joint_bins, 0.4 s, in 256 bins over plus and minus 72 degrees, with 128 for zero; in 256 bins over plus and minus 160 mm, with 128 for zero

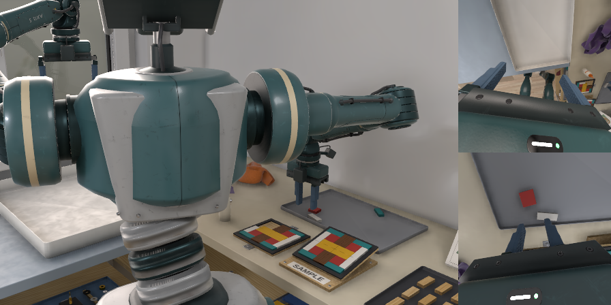R joints 81 82 -106 100 -98 67 -98, 381 -468 48, 2 -4 -100, -88 -47 0, 40. L joints 112 26 -91 71 -74 105 -133, 527 148 376, 0 0 -100, 0 -100 0, 110. Torso joints 397. Base. Camera -805 153 611, 91 -30 -30, -31 -95 1

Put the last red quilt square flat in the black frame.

138 120 114 105 145 124 105 92 129 128 128 127 128 129 128 255 125 128 128 128
